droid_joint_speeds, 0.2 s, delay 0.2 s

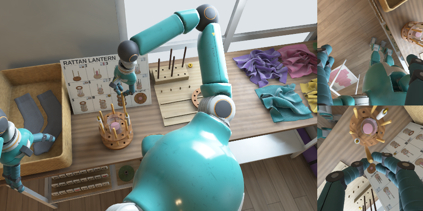R joints 127 71 -93 121 114 -74 66, 390 -126 332, 11 11 -99, 99 11 13, 5, tips 0 -9 146, 12 10 148, -12 17 147. L joints 128 87 -70 107 -51 115 -15, 327 273 496, 0 -1 -100, 27 -96 1, 126, tips 0 75 145, 12 -74 147, -12 -74 147. Torso joints 471. Base. Camera -57 245 1162, 30 -42 -85, -78 -63 4

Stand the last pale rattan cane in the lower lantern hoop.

[-0.13, -0.03, -0.06, 0.08, -0.18, 0.13, 0.08, 1.00, 0.000, 0.000, 0.000, 0.000, 0.000, 0.000, 0.000, 0.000, 0.000, 0.00, 0.00, 0.00, 0.00, 0.00, 0.00, 0.00, 0.00, 0.000, 0.000, 0.000, 0.000, 0.000, 0.000, 0.000, 0.000, 0.000, 0.000, 0.000, 0.000, 0.00]
